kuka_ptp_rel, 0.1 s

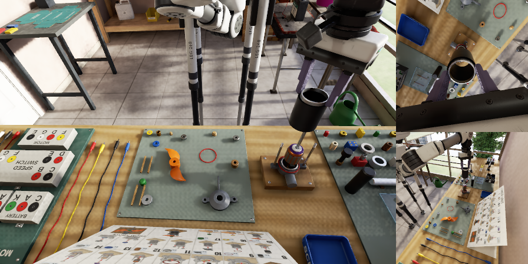R joints 30 117 -79 87 -63 102 -73, 722 170 317, 1 0 -100, -70 -71 0, 52. Torso joints 608. Base. Camera 1071 -29 582, -67 -9 -74, -7 100 -6

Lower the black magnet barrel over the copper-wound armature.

PTP_REL {A1 0.34, A2 -1.31, A3 -1.20, A4 2.28, A5 -1.13, A6 -1.97, A7 1.04}
GRIP(42.2)
SET_torso({t1 -1.0})
